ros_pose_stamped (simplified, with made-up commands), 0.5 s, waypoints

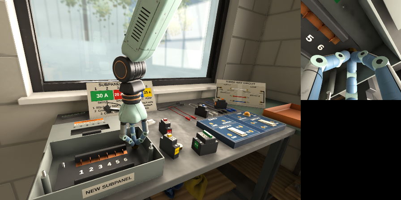R 430 143 45, 1 -7 -100, 37 -92 7, 3, tips 0 -10 146, 6 4 146, -8 6 146. Base. Camera 33 279 330, 86 -41 -30, -42 -91 5
pose: {position: {x: 0.4300, y: 0.1431, z: 0.0450}, orientation: {x: 0.981, y: 0.191, z: -0.003, w: 0.036}}
gripper: {position: 0.0027}
thumb: {thumb_x: 0.0000, thumb_y: -0.0104, thumb_z: 0.1464}
index: {index_x: 0.0063, index_y: 0.0043, index_z: 0.1456}
middle: {middle_x: -0.0077, middle_y: 0.0064, middle_z: 0.1460}
base: {forward: 0.0000, left: 0.0000, turn_left: 0.000}

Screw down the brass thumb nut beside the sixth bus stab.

pose: {position: {x: 0.4297, y: 0.1406, z: 0.0309}, orientation: {x: 0.921, y: -0.388, z: 0.017, w: 0.035}}
gripper: {position: 0.0179}
thumb: {thumb_x: 0.0000, thumb_y: -0.0084, thumb_z: 0.1452}
index: {index_x: 0.0179, index_y: 0.0127, index_z: 0.1509}
middle: {middle_x: -0.0171, middle_y: 0.0116, middle_z: 0.1507}
